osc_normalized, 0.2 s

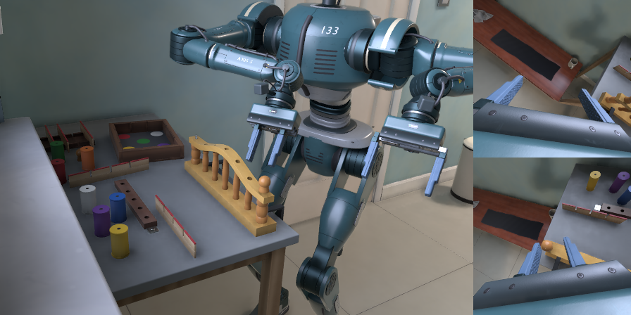R 450 103 174, 61 13 -78, 20 -98 -1, 44. L 404 391 205, 63 6 -78, 9 -100 -1, 110. Base. Camera 1214 629 586, -72 -56 -41, -63 77 5

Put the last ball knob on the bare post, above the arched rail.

[0.040, -0.273, -0.013, 0.013, 0.075, -0.095, 0.19, 0.000, 0.000, 0.000, 0.000, 0.000, 0.000, -1.00, 0.000, 0.000, 0.000]
